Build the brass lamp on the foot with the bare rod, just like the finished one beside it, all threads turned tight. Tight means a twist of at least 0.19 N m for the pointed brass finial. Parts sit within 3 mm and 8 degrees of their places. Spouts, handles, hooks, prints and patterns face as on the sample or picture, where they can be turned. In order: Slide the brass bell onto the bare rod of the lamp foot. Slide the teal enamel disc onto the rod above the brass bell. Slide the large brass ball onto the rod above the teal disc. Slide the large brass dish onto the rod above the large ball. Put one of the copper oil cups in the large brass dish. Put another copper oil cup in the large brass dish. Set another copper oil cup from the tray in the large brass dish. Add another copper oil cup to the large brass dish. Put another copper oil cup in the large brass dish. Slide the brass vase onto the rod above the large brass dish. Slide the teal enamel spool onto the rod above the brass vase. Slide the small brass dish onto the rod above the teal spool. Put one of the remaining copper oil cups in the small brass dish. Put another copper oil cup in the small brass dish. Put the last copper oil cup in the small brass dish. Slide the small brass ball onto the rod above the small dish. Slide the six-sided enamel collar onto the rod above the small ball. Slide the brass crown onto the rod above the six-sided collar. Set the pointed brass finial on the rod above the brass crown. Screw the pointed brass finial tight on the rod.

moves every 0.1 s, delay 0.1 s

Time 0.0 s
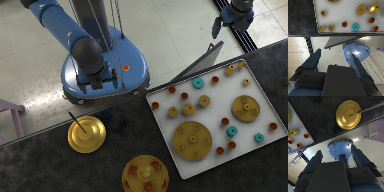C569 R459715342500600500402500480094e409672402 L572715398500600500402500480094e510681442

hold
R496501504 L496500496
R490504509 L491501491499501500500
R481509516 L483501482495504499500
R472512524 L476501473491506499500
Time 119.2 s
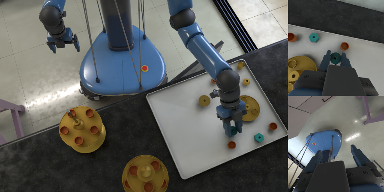C569 R409768409500600500400500491094e403727487 L583758315526577441408500460035e533724420

L484470501
L473466500
L463466500
L457468500
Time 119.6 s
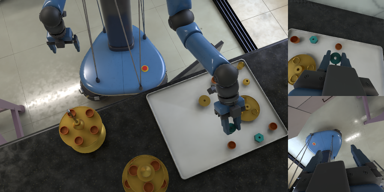C569 R409768409500600500400500491094e403727487 L576746315526577441408500460035e531724419

L455470499
L454472499
L453473499
L453474500
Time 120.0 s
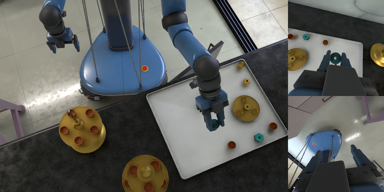C569 R409768409500600500400500491094e403727487 L557733314526577441408500460035e524725418

L453475499
L452475499
L452475499
L453475499
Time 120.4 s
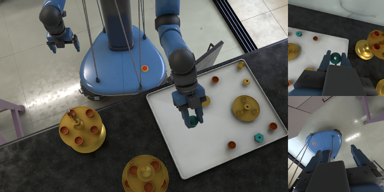C569 R409768409500600500400500491094e403727487 L536722314526577441408500460035e516723414

L453475500
L453475500
L452475499
L452475499
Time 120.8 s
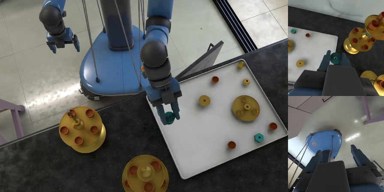C569 R409768409500600500400500491094e403727487 L516711313526577441409500460035e507719407

L453474499
L453474499
L453475499
L453476500
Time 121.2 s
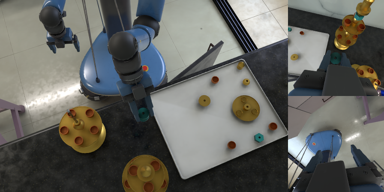C569 R409768409500600500400500491094e403727487 L495700312526577441408500460035e496712401

L453475500
L452476499
L451477499
L451479499
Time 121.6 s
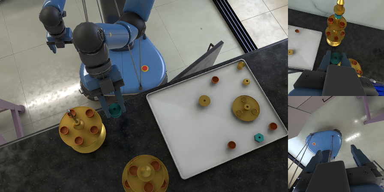C569 R409768409500600500400500491094e403727487 L474690311526577441409500460035e482702396

L451481499
L454486500
L460492500
L469497500
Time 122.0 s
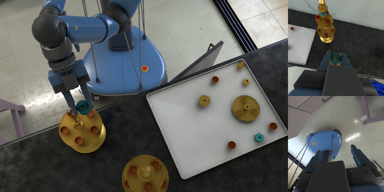C569 R409768409500600500400500491094e403727487 L452682311526577441409500460035e470691394

L480501500
L489502500
L496501500
L499500500
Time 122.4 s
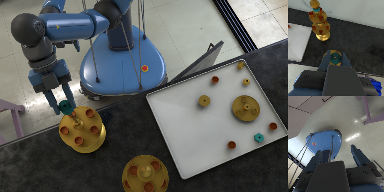C569 R409768409500600500400500491094e403727487 L442682310526577441408500460035e465687395

hold
hold
L500500501
L500501500
L500503500
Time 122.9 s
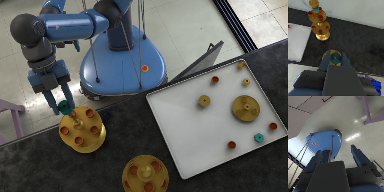C569 R409768409500600500400500491094e403727487 L442683310526577441408500460035e465687395

L501504500
L500504501
L500505501
L500508501
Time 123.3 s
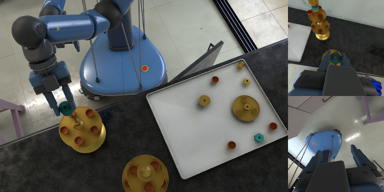C569 R409768409500600500400500491094e403727487 L442685310526577441408500460035e465688395

L500512500
L500519500
L500527500
L500535500
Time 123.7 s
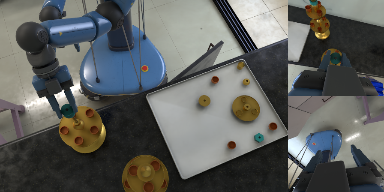C569 R409768409500600500400500491094e403727487 L442692310526577441408500460035e466691397

L500541501
L500539501
L500533500
L500523500
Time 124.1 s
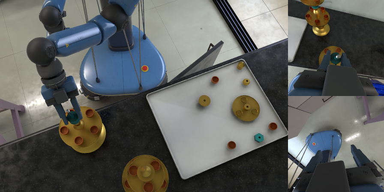C569 R409768409500600500400500491094e403727487 L442708310526577441408500460035e469699401

L500515501
L500507501
hold
L500500500
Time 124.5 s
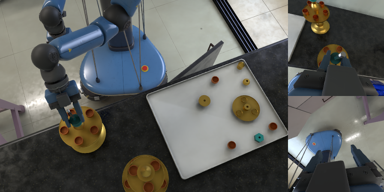C569 R409768409500600500400500491094e403727487 L442714310526577441408500460035e471702403

hold
hold
L500501500500500500513
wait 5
L499496503
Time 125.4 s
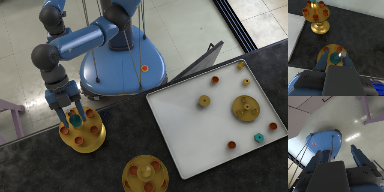C569 R409768409500600500400500491094e403727487 L442715310526577441408500460048e471702403

L498490508
L496484516
L496480526
L503485534500498500500
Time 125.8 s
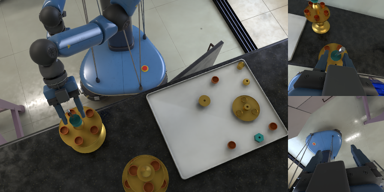C569 R409768409500600500400500491094e403727487 L441711314525577441408500460048e470702404

L514497538500497500500
L528508534500496500500
L540514526500495500500
L548517516500494500500
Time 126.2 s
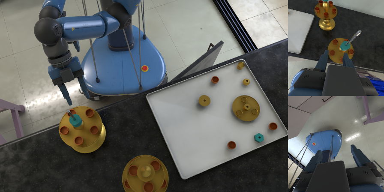C569 R408768410500600500400500491094e403727487 L446709329527577442410499457048e473711412

L552516508501493499500
L553514503501493499500
L552513501500493500500
L552512501500494500500
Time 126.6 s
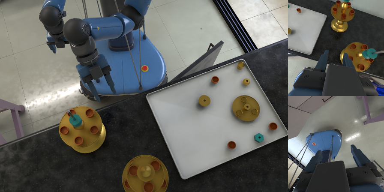C569 R409768409500600500400500491094e403727487 L468715334532577445414499449048e484720418

L552511500500494499500
L553511499500493499500
L552511499500493500500
L552511500500493500500
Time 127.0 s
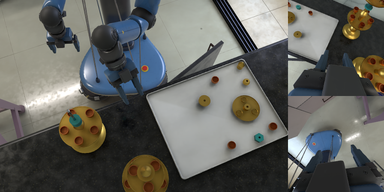C569 R409768409500600500400500491094e403727487 L491721334538577448419500441048e495725421

L552511500500494500500
L552511500500494499500
L551511500500493499500
L552512501500493500500
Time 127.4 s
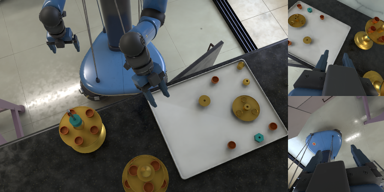C569 R409768409500600500400500491094e403727487 L514726334542577452425500434048e504728425

L552513501500493500500
L551513501500493500500
L551513502500493500500
L551513502500493499500
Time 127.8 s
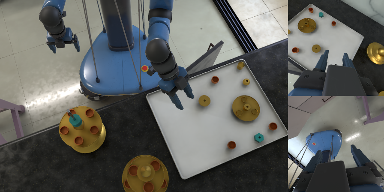C569 R409768409500600500400500491094e403727487 L536731335547577457433500426048e512730427

L551513502500492499500
L551514503500492500500
L550514503500493500500
L550515504500493499500
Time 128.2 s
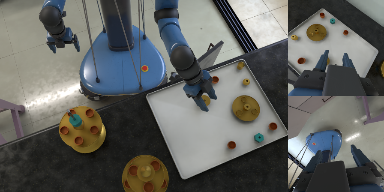C569 R409768409500600500400500491094e403727487 L559738337552577463442500419048e518730428

L550516504499492499500
L550516504499492500500
L549515504500492500500
L545514504500493500500
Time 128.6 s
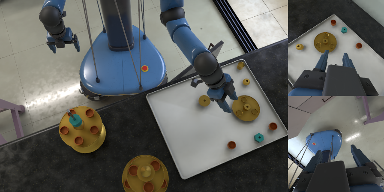C569 R409768409500600500400500491094e403727487 L581745339556577469452500413048e524729427

L538514504500496499500
L528511503500498499500
L518507502
L510504501
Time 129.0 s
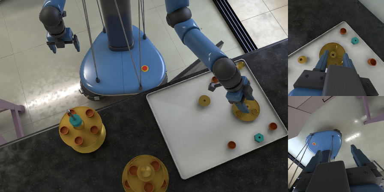C569 R409768409500600500400500491094e403727487 L598751341558577473458500409048e530727426

L504502500
hold
L500499500
hold
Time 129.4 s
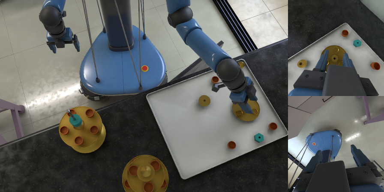C569 R409768409500600500400500491094e403727487 L601752341559576473458500409048e531727425

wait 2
L500501500500499500484
L500502500
L500503500
L500503500
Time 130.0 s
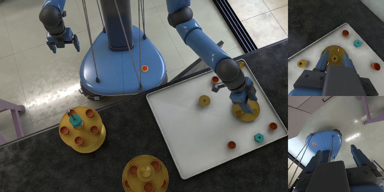C569 R409768409500600500400500491094e403727487 L601753341559576474459500409048e531727425

L500503500
L500503500
L500505500
L500508500
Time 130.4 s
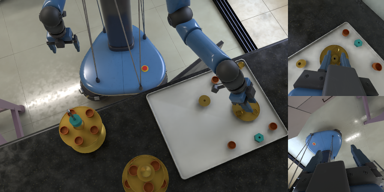C569 R409768409500600500400500491094e403727487 L601754341559576474459500409032e531727426

L500509501
L499509501
L500507500
hold
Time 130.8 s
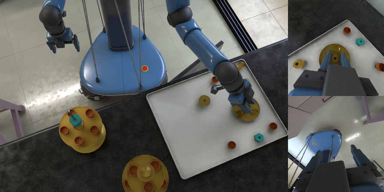C569 R409768409500600500400500491094e403727487 L601758341559576474459500409032e530727426

L500501500
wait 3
L500499500500500500483
hold
hold
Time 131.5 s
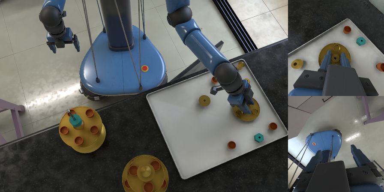C569 R409768409500600500400500491094e403727487 L601759341559576474459500409032e530727426

hold
hold
hold
L499496500
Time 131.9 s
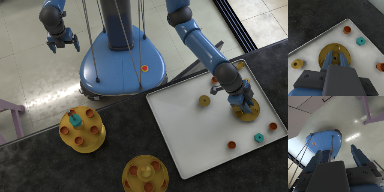C569 R409768409500600500400500491094e403727487 L601759341559576474459500409024e530727426

L499488500
L493476499500502500500
L483467498500503500500
L471463496499505500500
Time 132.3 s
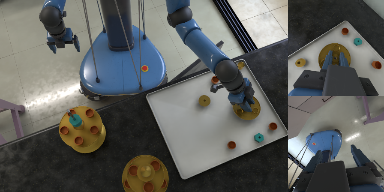C569 R409768409500600500400500491094e403727487 L599753340558577473457500410024e530727426

L461465494499508500500
L454468493500511499500
L451471492500512499500
L450473491500513500500
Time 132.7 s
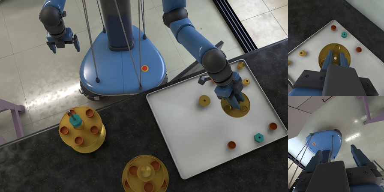C569 R409768409500600500400500491094e403727487 L582738338554576465446500416024e526728426

L450475490500512500500
L450476491500511500500
L449476491500511500500
L448476490499511500500
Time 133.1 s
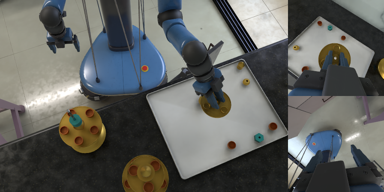C569 R409768409500600500400500491094e403727487 L560728333547577456432500427024e521728424

L448476490499511500500
L448476490500510500500
L448476490500510500500
L449477491500509500500
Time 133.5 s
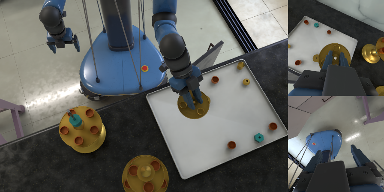C569 R409768409500600500400500491094e403727487 L538718328540577449421500438024e514726419

L449476491500509500500
L449476491500509500500
L449476491499508500500
L450476491499508500500
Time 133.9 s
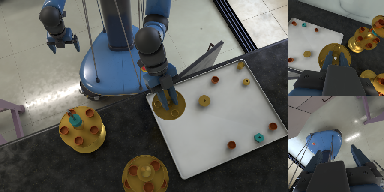C569 R409768409500600500400500491094e403727487 L515709324533577445414500449024e506722412

L450476491500508500500
L450476491500507500500
L450475492500507500500
L450476492500507500500
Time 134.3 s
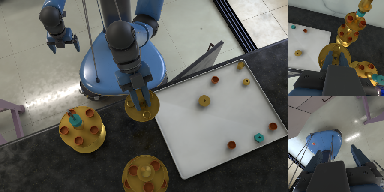C569 R409768409500600500400500491094e403727487 L494699319527577441409501459024e496715405

L450476492499507501500
L450476492499506501500
L450477493500506500500
L449479493500506500500
